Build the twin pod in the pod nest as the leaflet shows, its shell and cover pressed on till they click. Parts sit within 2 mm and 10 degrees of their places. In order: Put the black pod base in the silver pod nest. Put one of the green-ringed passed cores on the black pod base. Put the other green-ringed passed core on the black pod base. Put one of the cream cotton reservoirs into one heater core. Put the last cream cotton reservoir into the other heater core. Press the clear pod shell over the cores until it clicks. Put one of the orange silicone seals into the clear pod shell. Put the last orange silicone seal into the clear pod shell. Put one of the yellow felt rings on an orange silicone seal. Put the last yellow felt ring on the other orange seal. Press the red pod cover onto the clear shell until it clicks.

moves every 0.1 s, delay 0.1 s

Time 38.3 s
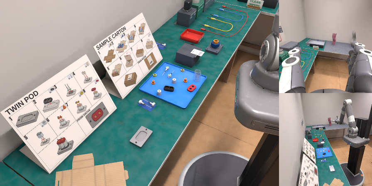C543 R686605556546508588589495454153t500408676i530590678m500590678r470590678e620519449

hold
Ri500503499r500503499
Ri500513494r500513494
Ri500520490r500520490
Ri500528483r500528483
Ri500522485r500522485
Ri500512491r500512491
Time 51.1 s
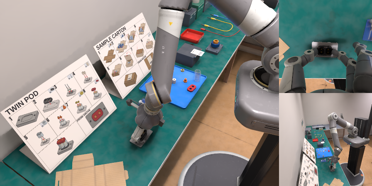C543 R499707413480597517555496584045t500463676i530594676m500531678r470594676e536555444

R500503500
R500503500
hold
R500501500
hold
hold
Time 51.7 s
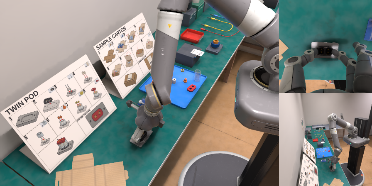C543 R499709413480596517555497584045t500463676i530594676m500531678r470594676e535556444

Rt500504499m500495499
Rt500500499m500499500
Rt500498500m500501500
Rt500497500m500502500
R500500500t500496501m500503500
Rt500493500i500509496m500508499r500509496
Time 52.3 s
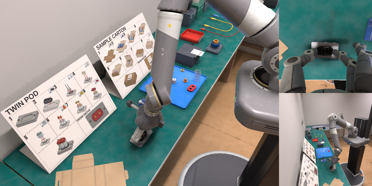C543 R499709413480597517555497584048t500462675i530594676m500533679r470594676e536556444

Rt500492500i500517491r500517491
Rt500494500i500520488m500505500r500520488
Rt500499500i500516489r500516489
Rt500502500i500514489r500514489
Ri500510492r500510492
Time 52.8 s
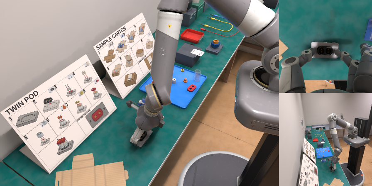C543 R499709413480596517555496584063t500455676i530614665m500541678r470614665e535556444

Ri500507495r500507495
R500497500
R500494500i500501499r500501499
R500490500
R501486500
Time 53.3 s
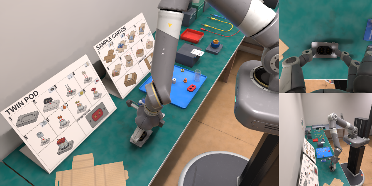C543 R499707413480596517555496584061t500457676i530624658m500541678r470624658e537554443

R501486500
R500489500
R499493500
R499497500500499500500
hold
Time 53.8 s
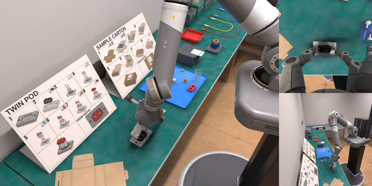C543 R499701413480596517555496584061t500457676i530624657m500541678r470624657e540549442

hold
R501496504500502500500t500508500m500491500e504498504
R503492509500503499500t500512500m500488500
R506491516501505499500t500512500m500488500
R507491522502508498500t500501500m500498500
